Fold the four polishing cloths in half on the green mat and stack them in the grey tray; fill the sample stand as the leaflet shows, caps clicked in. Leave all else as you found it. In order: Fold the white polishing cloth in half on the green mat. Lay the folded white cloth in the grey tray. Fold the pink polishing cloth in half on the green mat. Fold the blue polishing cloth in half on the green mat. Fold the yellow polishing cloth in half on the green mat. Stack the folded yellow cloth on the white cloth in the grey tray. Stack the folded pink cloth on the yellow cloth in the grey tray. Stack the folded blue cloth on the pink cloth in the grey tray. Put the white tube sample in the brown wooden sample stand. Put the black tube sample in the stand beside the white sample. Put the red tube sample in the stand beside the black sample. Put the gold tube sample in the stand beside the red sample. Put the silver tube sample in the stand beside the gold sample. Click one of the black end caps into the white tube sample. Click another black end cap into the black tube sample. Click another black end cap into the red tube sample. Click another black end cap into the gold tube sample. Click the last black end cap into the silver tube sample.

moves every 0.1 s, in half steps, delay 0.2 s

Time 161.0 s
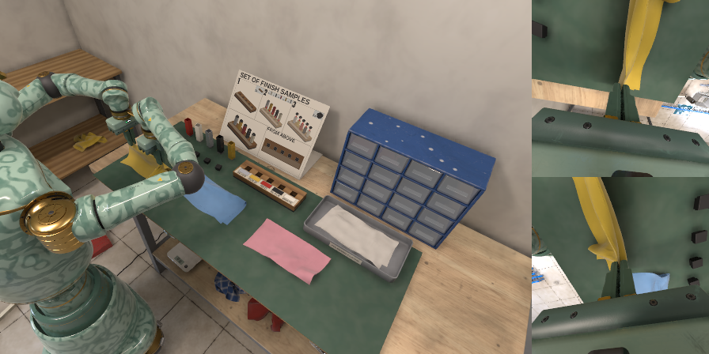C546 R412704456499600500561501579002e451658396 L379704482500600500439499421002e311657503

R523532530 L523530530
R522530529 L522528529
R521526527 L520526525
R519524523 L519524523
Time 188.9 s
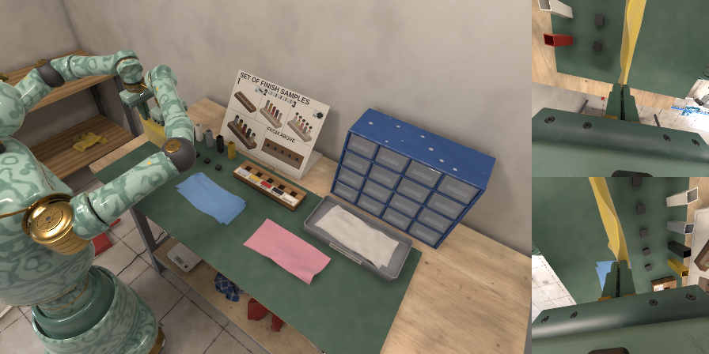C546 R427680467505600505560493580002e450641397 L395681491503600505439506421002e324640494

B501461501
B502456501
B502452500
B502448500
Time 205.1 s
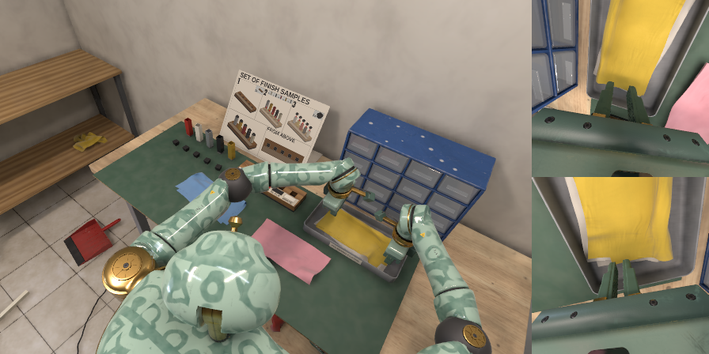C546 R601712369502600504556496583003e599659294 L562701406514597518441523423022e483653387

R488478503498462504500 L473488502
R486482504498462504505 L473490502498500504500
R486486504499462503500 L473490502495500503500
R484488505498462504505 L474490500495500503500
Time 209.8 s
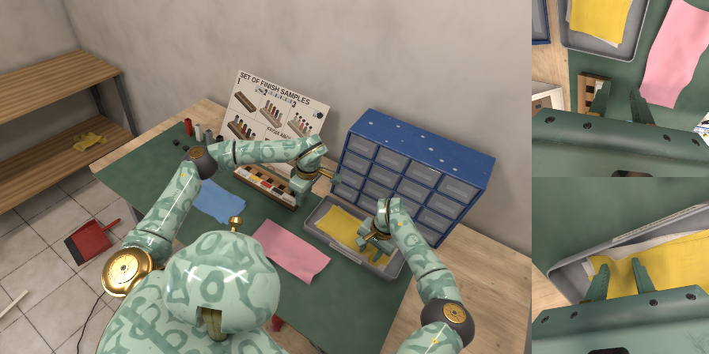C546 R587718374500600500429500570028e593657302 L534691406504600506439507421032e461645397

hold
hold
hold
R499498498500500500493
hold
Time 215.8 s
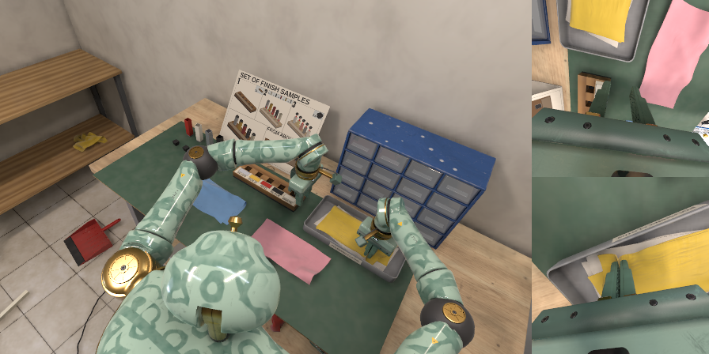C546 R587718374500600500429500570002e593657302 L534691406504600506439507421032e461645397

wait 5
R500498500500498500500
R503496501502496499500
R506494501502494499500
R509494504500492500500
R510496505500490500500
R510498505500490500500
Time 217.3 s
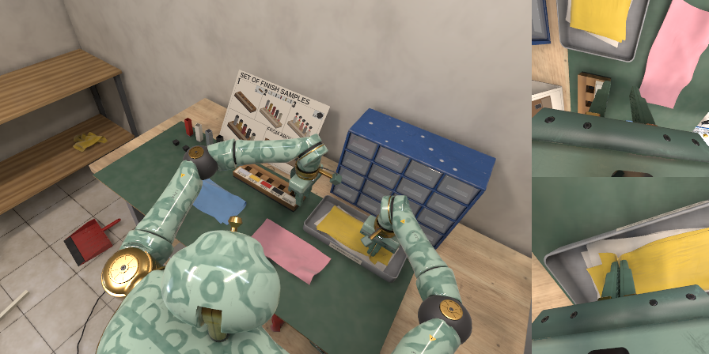C546 R591717376500600500422500562002e591657304 L534691406504600506439507421032e461645397

R507498503499492498500
R504498502500494500500
R503500501
hold
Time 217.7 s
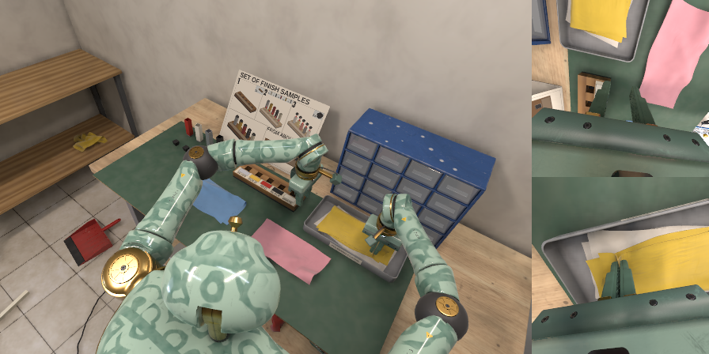C546 R593717377501600500418500557002e590656305 L534691406504600506439507421032e461645397

hold
hold
hold
R501500502
R502504503
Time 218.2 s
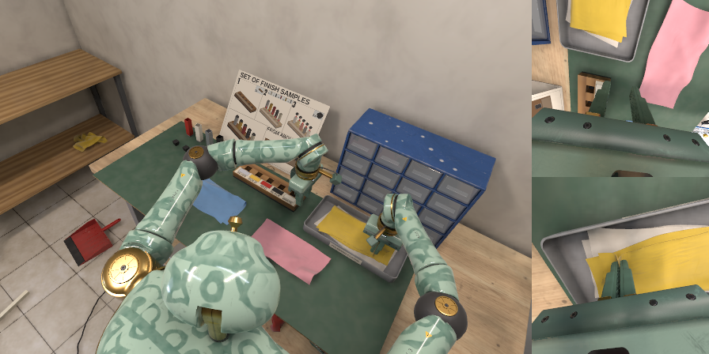C546 R593717378500600500418500557002e590657305 L534691406504600506439507421032e461645397

hold
hold
R500500500
R500500500500500500511
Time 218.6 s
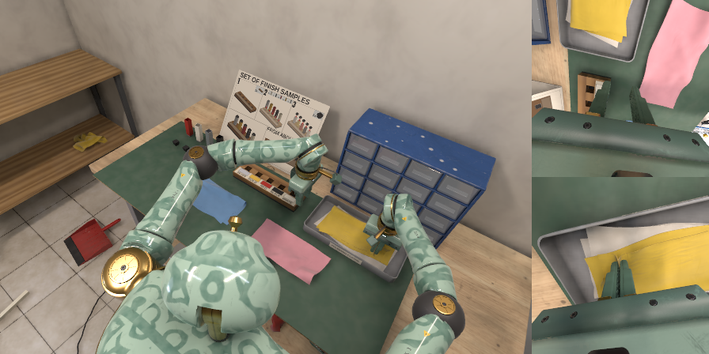C546 R593718378500600500418500557002e590657306 L534691406504600506439507421032e461645397

hold
hold
hold
R499496498500500500509
hold
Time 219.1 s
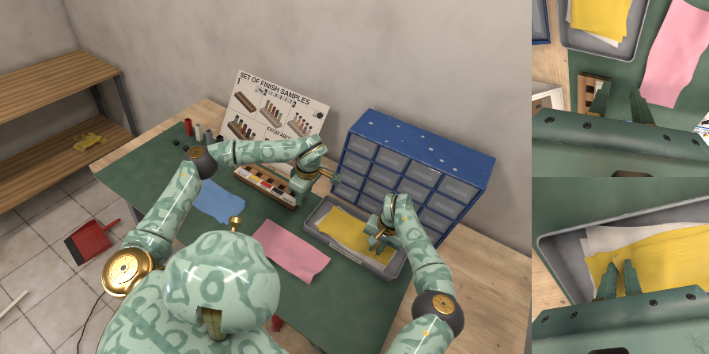C546 R594718378500600500418500557013e590657306 L534691406504600506439507421032e461645397

R500498500500500500509
R500500500
R500502500500500500508
hold
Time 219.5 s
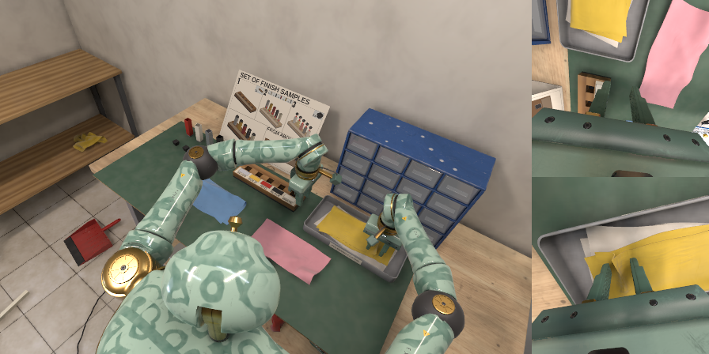C546 R594718378500600500418500557031e590657306 L534691406504600506439507421032e461645397

R500500500500500500509
hold
R500500500
hold
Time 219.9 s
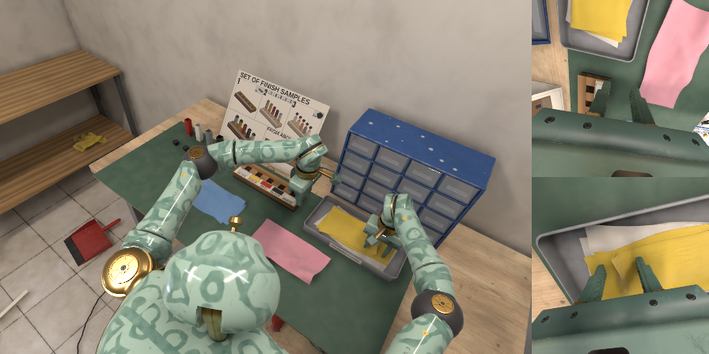C546 R594718379500600500418500557048e589657306 L534691406504600506439507421032e461645397

R499502498
hold
hold
R500498500
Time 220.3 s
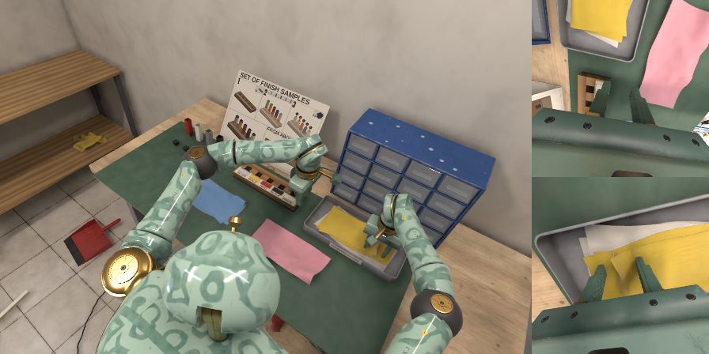C546 R594719379500600500418500557048e589658306 L534691406504600506439507421032e461645397

hold
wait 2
R499482498
R499466498500502500500
R499456498500510500500
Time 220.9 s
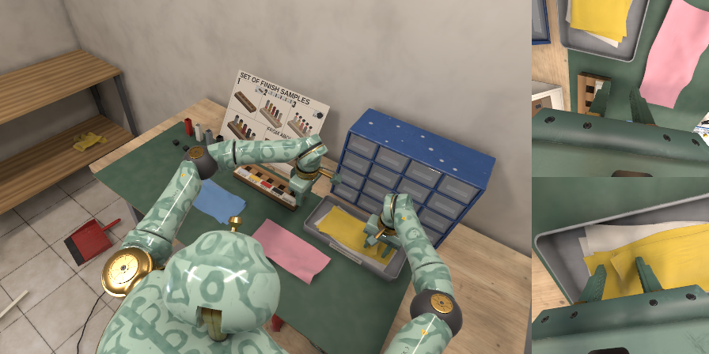C546 R594718379500600500418500557048e589657307 L534691406504600506439507421032e461645397

R497458499500518500497
R494462499500528500500
R492468498500534500500
R489474497500538500500
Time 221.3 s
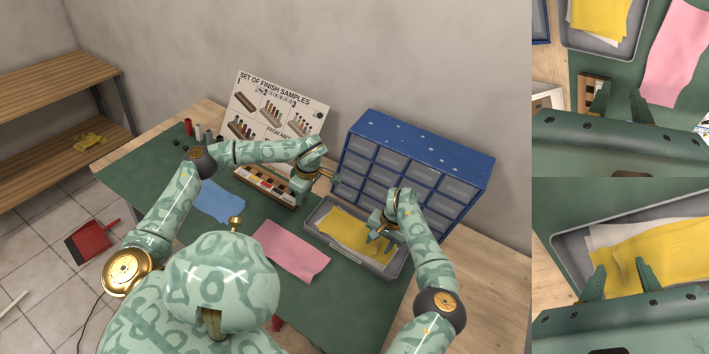C546 R594710379500600500423500564045e589652306 L534691406504600506439507421032e461645397

R486476497500538500497
R483480496500538500500
R483482496500538500500
R482484497500538500500
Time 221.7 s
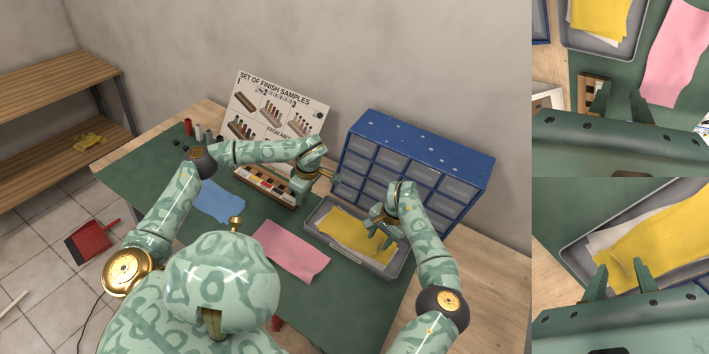C546 R591705378500600500443500582042e589650306 L534691406504600506439507421032e461645397

R482486497500538500497
R482486497500538500500
R483486496501536502500
R483484496501536502500
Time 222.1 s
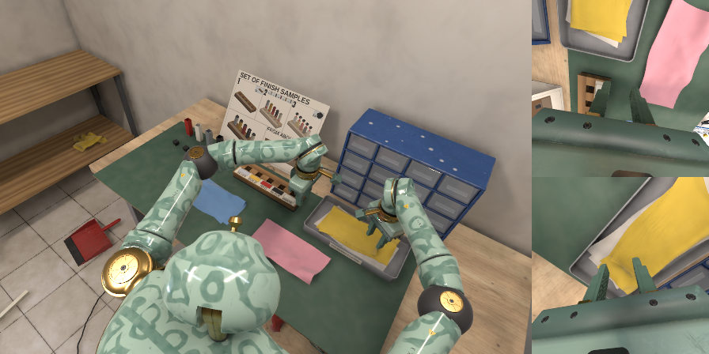C546 R588702378500600500468500595039e589649305 L534691406504600506439507421032e461645397

R483486496499538503500
R483486496499538503500
R482486497500538504497
R483486499500538504500
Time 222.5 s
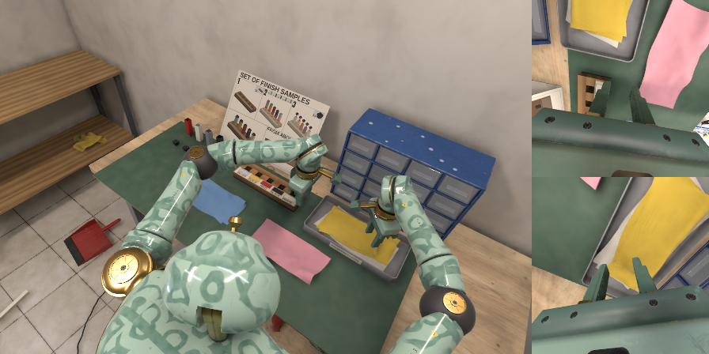C546 R584699377499600500494500600039e590648305 L534691406504600506439507421032e461645397

R483486496500538504500
R482488497501538502500
R485488498501538502500
R483488499499536503500
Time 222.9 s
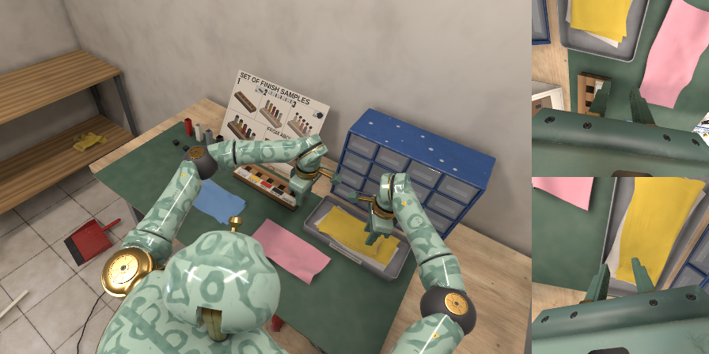C546 R581696377497600502522499598036e590648304 L534691406504600506439507421032e461645397

R482488497500536504497
R482490497502536503500
R486494497501532502500
R487494498499524503500
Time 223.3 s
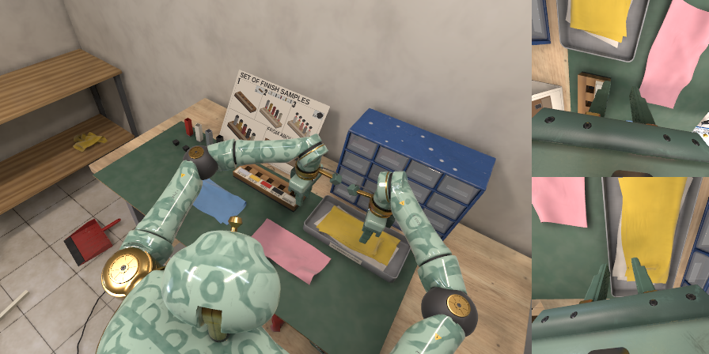C546 R578694377495600503547500588033e591648304 L534691406504600506439507421032e461645397

R490496499499516503500
R494498499500508500500
R499498498
hold
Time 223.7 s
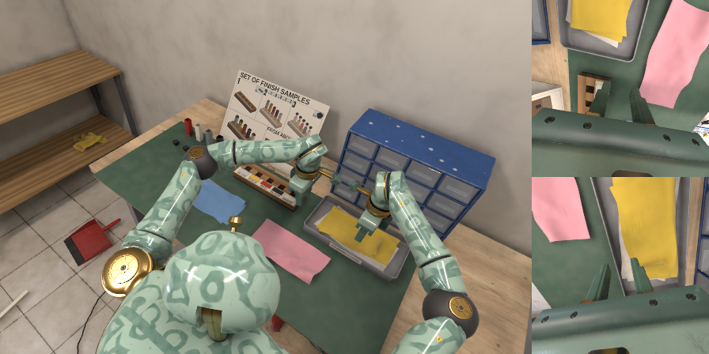C546 R575693377494600504561500580033e591649304 L534691406504600506439507421032e461645397

hold
R487500498 L491502496498500501500
R473500498 L480506494498500501503
R454504498499500498500 L464514491498498501500
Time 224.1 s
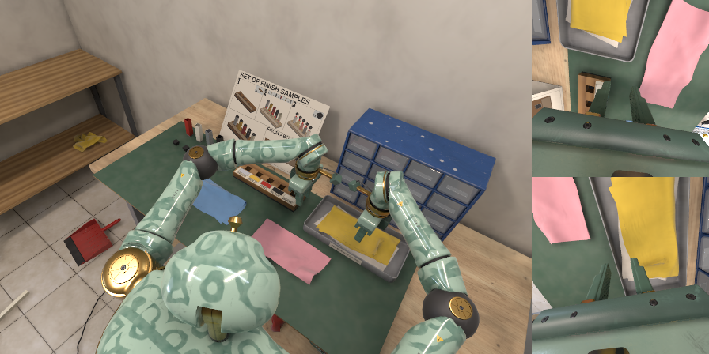C546 R575693376495600504561500579033e591649304 L534691406504600506439507421032e461645397

R441510499500500496503 L456522489497498502500
R435518498499500494500 L450530488495500503500
R435524498497500495500 L452534487495500503500
R441530496497500495500 L458538486495500503500
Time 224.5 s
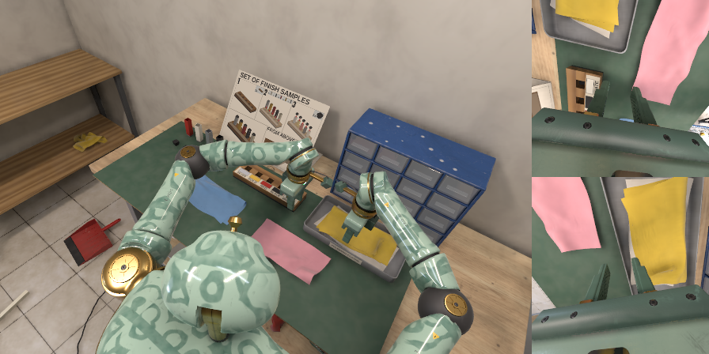C546 R564696376498600504561499579036e589650306 L526695404503600503440504420035e453648400

R449534496498500497500 L464542487497500502503
R457540496498500497500 L469546488498500504500
R462546495 L475548490
R467550497498500501500 L479550492498500501500
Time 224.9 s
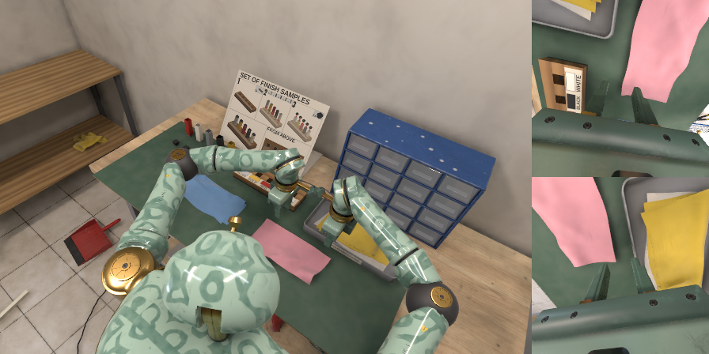C546 R553703376501600502561498579036e585653310 L518704402501600501439501420038e446654402

R475554497e494544509 L483550492498500501500
R485546498 L489540493498500501500
R492532498 L494526494
R496514498 L498512497
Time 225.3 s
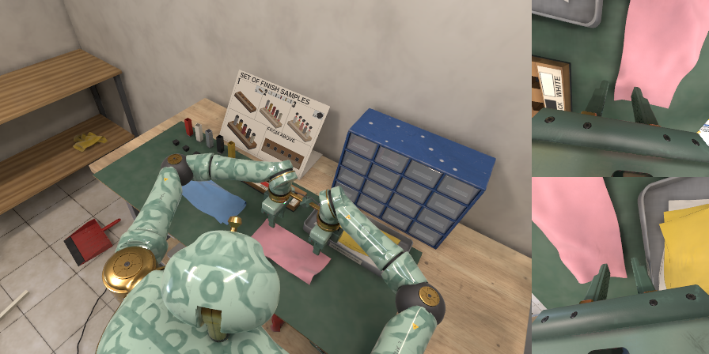C546 R548713375500600501561499579036e584661312 L514714400500600500440500420038e443660403

hold
hold
hold
R500498500498500501500
R499500498
